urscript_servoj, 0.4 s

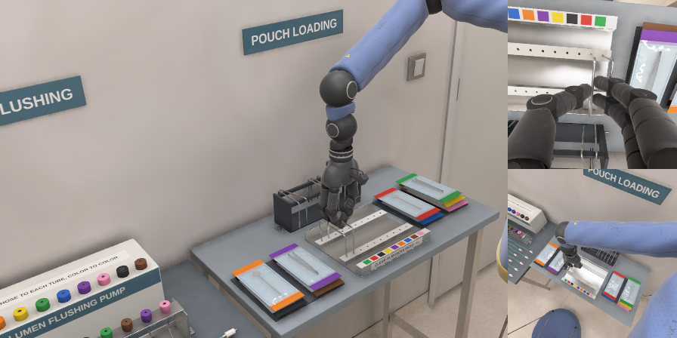R joints 96 33 -118 119 -65 -7 100, 616 -128 110, -1 1 -100, 29 96 1, 0, tips 0 -12 177, 15 11 179, -15 10 178. Torso joints 856. Base. Camera 21 936 859, 57 -69 -44, -79 -61 -6
servoj([1.6802, 0.5772, -2.0554, 2.0728, -1.1423, -0.1158, 1.7406])
rq_move(255)
set_thumb([0.000, -0.012, 0.177])
set_index([0.015, 0.011, 0.179])
set_middle([-0.015, 0.010, 0.178])
set_torso([0.856])
set_base([0.000, 0.000, 0.0000])

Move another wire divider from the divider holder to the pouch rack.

servoj([1.6673, 0.5780, -2.0632, 2.0646, -1.1327, -0.1288, 1.7306])
set_thumb([0.000, -0.005, 0.174])
set_index([0.015, 0.005, 0.177])
set_middle([-0.015, 0.005, 0.176])
set_torso([0.858])
